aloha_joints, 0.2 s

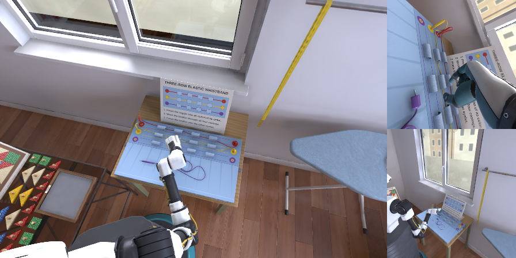R joints 1 13 105 5 -50 -20, 503 -325 69, 32 -33 -89, 92 33 21, 17, tips 15 25 124, 16 70 125, 6 44 74, -10 40 66, -22 39 59. Torso joints 359. Base. Camera 14 -294 1118, 46 -13 -88, -28 -96 -1
[0.019, 0.231, 1.828, 0.092, -0.871, -0.352, 0.17, 0.015, 0.025, 0.124, 0.016, 0.070, 0.125, 0.006, 0.044, 0.074, -0.010, 0.040, 0.066, -0.022, 0.039, 0.059, 0.359, 0.000, 0.000, 0.000]

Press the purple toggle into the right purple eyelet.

[-0.003, 0.278, 1.843, 0.160, -0.873, -0.199, 0.13, 0.015, 0.026, 0.124, 0.016, 0.068, 0.125, 0.006, 0.044, 0.075, -0.009, 0.040, 0.066, -0.022, 0.039, 0.059, 0.359, 0.000, 0.000, 0.000]
